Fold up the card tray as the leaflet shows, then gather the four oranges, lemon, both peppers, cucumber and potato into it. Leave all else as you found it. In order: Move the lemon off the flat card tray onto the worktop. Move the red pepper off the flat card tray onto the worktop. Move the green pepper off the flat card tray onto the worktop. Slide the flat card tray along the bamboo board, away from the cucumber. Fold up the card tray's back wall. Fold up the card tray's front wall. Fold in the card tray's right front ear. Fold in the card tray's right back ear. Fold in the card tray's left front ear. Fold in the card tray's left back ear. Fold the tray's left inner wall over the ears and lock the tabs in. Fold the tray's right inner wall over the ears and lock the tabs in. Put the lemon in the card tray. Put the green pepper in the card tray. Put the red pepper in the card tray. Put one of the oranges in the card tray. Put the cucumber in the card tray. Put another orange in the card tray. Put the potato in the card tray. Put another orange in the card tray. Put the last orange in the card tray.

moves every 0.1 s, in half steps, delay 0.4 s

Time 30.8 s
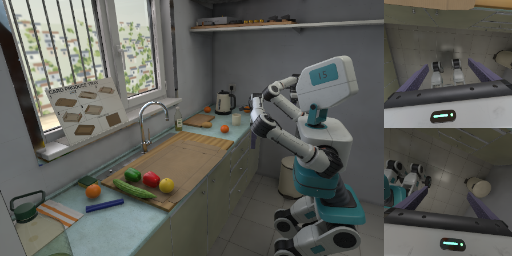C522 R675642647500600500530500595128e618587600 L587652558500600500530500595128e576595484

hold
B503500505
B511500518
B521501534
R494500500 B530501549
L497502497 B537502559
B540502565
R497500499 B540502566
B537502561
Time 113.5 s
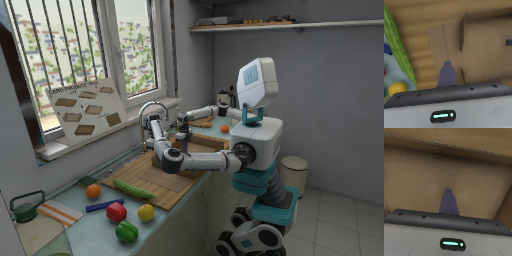C522 R483686587500600500552500585000e548619624 L452664521502600506552494585000e478618450

L497542499
L498514501
hold
hold
R498524501 L499518503
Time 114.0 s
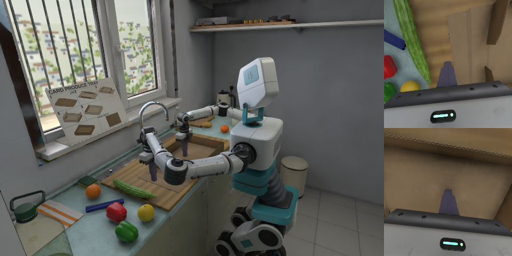C522 R483686587500600500552500585000e548619624 L445678505500600500552500585000e481624440

R498526501 L499534503
R498528501 L499538503
L500530504
L505518513
L509504522
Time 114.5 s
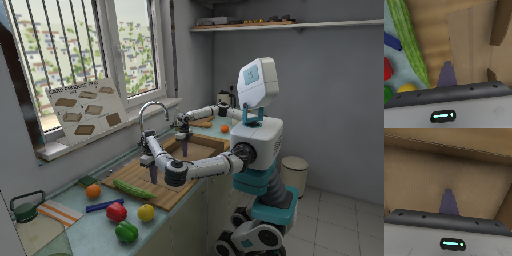C522 R483686587500600500552500585000e548619624 L446682505500600500552500585000e481625440

L509492522
L507476517
L509456522e498478510
L514444529
L522442541
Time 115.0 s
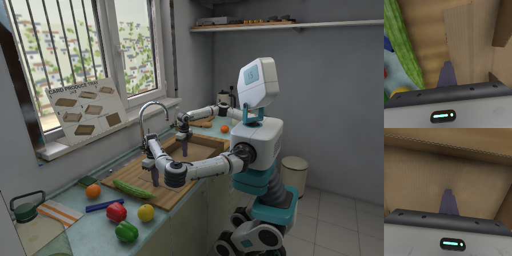C522 R483686587500600500552500585000e548619624 L447686507500600499552501586000e480626441

L529450553
L532472560
L530496557
L520524542
L512540528
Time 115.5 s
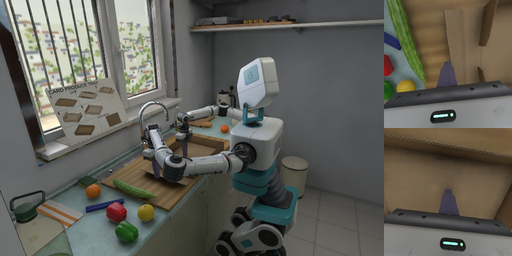C522 R483686587500600501552500585000e548619624 L450673511499600498552502586000e479621444

L513510525
L514472529502500499522e498478520
L518458533
L520460537501500497540
L521474539501500497536
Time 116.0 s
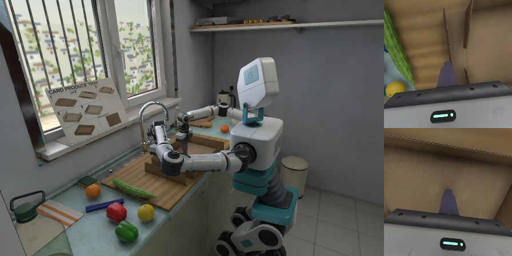C522 R483686587500600500552500585000e548619624 L456674522499600499552501585000e477620451

L521492539502502499521
L519510535
L514522529
L511530521499500498500
L508536518
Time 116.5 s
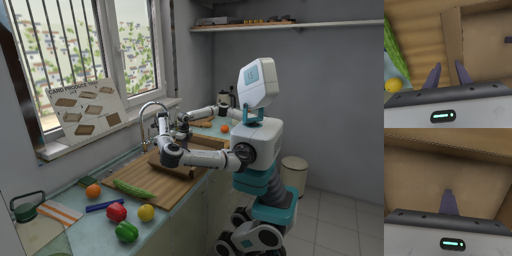C522 R483686587500600500552500585000e548619624 L461665530500600499552501586052e476615458

L505540513
L501540508499500498494
L503544507
L504556509497500499486
L502560506
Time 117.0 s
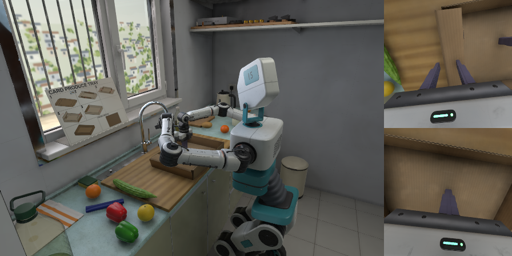C522 R483686587500600500552500585000e548619624 L465670536500600500552500585052e474616463

L498548501496500502485
L495536498498500501500e499506498
L493526494498500501470
L492514492
L489512489
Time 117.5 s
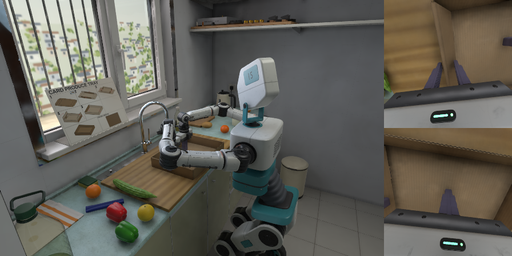C522 R483686587500600500552500585000e548619624 L466680539501600501552499585030e473620464

L487510486
L486506482
L487504484
L487504486
hold
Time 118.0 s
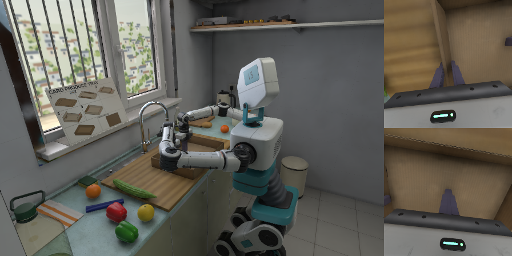C522 R483686587499600500552500585000e548619624 L466683539501600503552497585020e473621463

hold
R498514501 L493508494
R496498500498500501500 L495510498
R485470489492500506500 L495512498
R471444473486500513500
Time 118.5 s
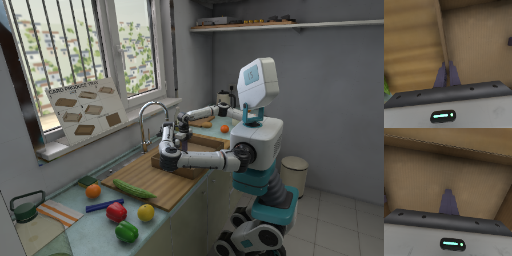C522 R483686586499600500552500585000e548619624 L465682537500600501552499585009e473621462

R450446454483500516500 L495512498
R433460439481500517500
R427468431481502517500
R427468431481502517500
R426468432481502517500
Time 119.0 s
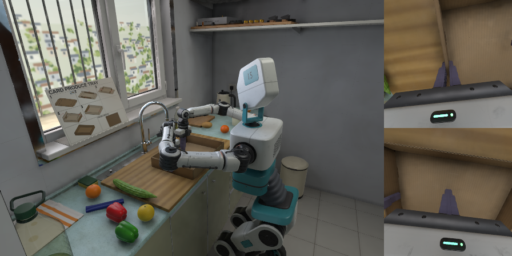C522 R478678582493600493552510585000e548617624 L465682537500600500552500585008e473621463

R426468432482502519500 L495512498499500498506
R426472432482500519500
R429480434483500516500
R446508449488502512500
R464534467
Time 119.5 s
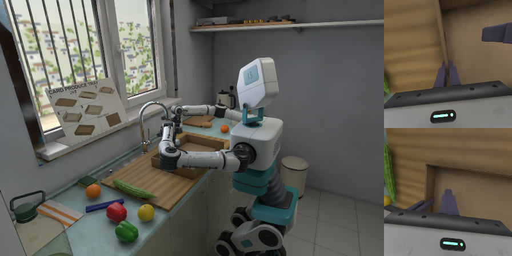C522 R459668564479595475550532581000e541618612 L465682537500600500552500585008e473621463

R481542486 L496516500
R491540495 L496520500
R496542500 L496522500
R495552498 L496522500
R495552498
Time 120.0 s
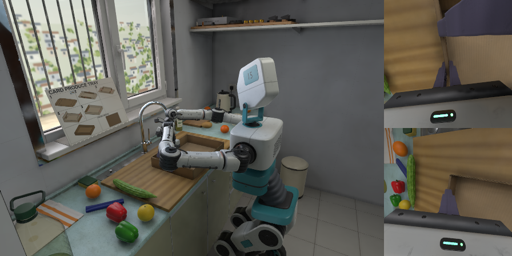C522 R445669550470589466546545576000e536621598 L465682537500600500552500585009e473621463

hold
hold
R496526500 L498510501
R500500504 L498502501497500499521
R509468516 L500500500
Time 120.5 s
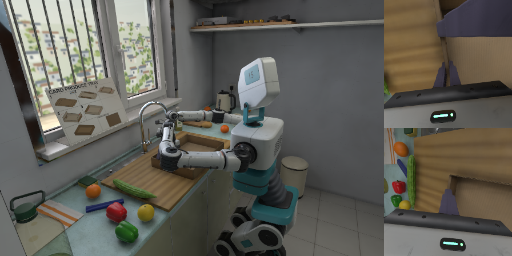C522 R445670550468587464546548575000e536623600 L465683537500600501552499585009e473622463

R522440532504502498500 L500496500500500500525
R548442562506506498500 L500476500
R570462588507508495500e545464601 L498452501
R581482605508506492500 L498434501
R584492606507506491500 L499426498
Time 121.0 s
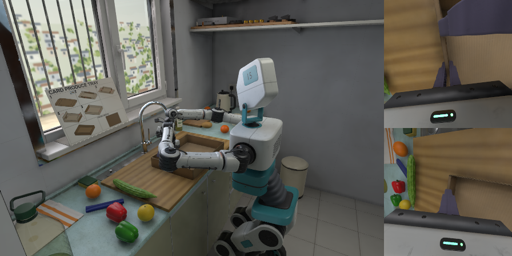C522 R447665552469589466547545576000e536621600 L465683537500600500552500586009e473622463

R584498606507508491500 L498424490e508464503
R584500606507508491516 L493430477497502499500e510466493
R586502605507506491500 L483448444496504495500e512484467
R586504605506506489534 L473470410495506493508e519488438
R586504605506508489500 L467488390495506493500e524498423
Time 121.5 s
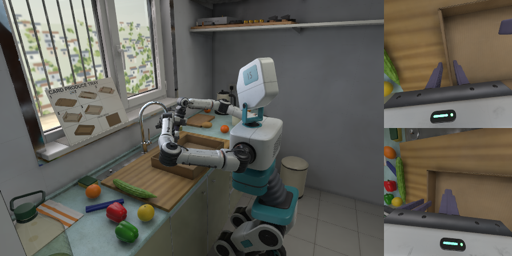C522 R466657577471592474554538575000e549613624 L465667537500600501552499585034e474616464

R586506605507508491540 L467498386495506493529e525506424
R584508606507506491533 L466506384494508492500e525514431
R584508606506506489529 L466510384493508494539e526518437
R584508606506508489500 L466514384493506494500e528514443
R585508608507508491518 L466514384493506494513e528510449
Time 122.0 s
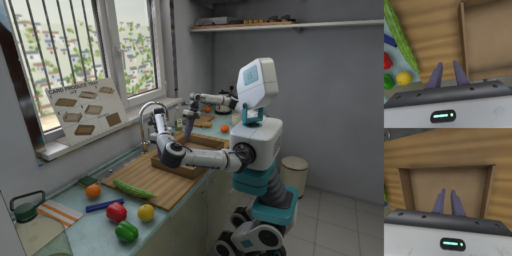C522 R489658606476595481562530573030e570614644 L459657516505600497556500583035e479611452

R585508608507508491500 L464514385493508494500e525514457
R583506604506508489517 L465516387493508494500e524510464
R583506604506506489500 L466518388493506494500e525502468
R585508603507506491500 L468520394491506495500e520500476
R585508603507508491500 L476526417492506497500e513506484
